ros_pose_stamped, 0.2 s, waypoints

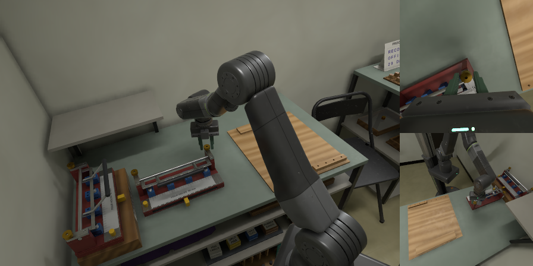R 573 -260 127, 0 0 -100, -85 -53 0, 34. Base. Camera 107 386 851, 47 -62 -63, -84 -54 -10
pose: {position: {x: 0.5730, y: -0.2595, z: 0.1274}, orientation: {x: 0.876, y: -0.483, z: -0.002, w: 0.002}}
gripper: {position: 0.0335}
base: {forward: 0.0000, left: 0.0000, turn_left: 0.000}

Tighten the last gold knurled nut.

pose: {position: {x: 0.5732, y: -0.2596, z: 0.1275}, orientation: {x: 0.898, y: -0.440, z: -0.002, w: 0.002}}
gripper: {position: 0.0225}
base: {forward: 0.0000, left: 0.0002, turn_left: 0.000}
